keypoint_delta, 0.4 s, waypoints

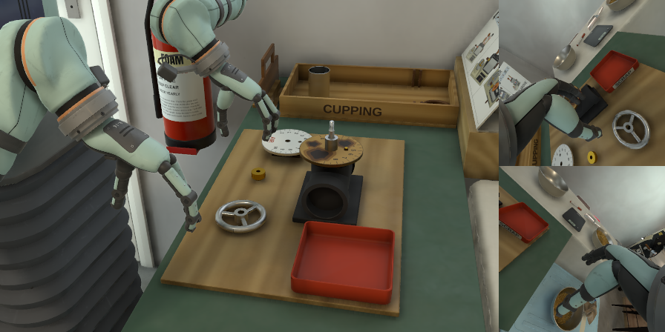R -125 363 526, 0 100 0, 93 0 -38, 81, tips 13 -10 103, 18 89 104, 3 90 105. L -26 421 820, 1 100 0, -97 1 24, 57, tips 13 -5 105, 18 -74 105, 3 -74 106. Base. Camera 599, -2 51 86, 100 5 0

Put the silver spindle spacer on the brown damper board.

R501500501 L646483538495501501503501499t500500500i500500500m500500500
